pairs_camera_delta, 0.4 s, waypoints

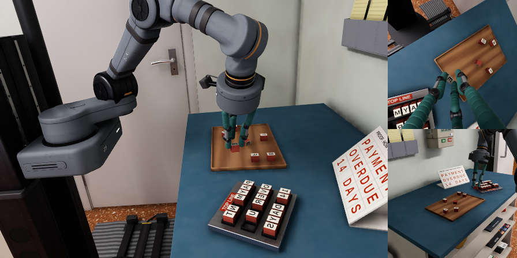R 109 30 742, 5 69 72, -13 -71 69, 26. Base. Camera 424, -9 -91 -39

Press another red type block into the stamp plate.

position x=-14 y=+50 z=-129 rotation rx=+3.5 ry=+25.9 rz=+10.4 grip=-26 | base forward=+0 left=+0 turn_left=+0.0
